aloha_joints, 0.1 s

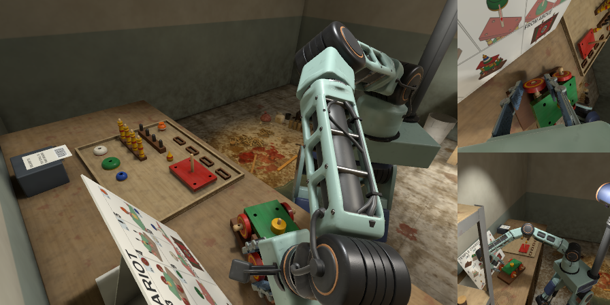R joints -133 -70 -128 66 -68 98 67, 479 -317 75, -49 -28 -83, -73 -40 56, 54. Torso joints 349. Base. Camera 769 -350 535, -82 -9 -56, -14 99 4
[-2.315, -1.227, -2.231, 1.151, -1.187, 1.714, 1.173, 0.39, 0.349, 0.000, 0.000, 0.000]

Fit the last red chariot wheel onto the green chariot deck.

[-2.304, -1.212, -2.222, 1.206, -1.175, 1.708, 1.211, 0.32, 0.349, 0.000, 0.000, -0.001]
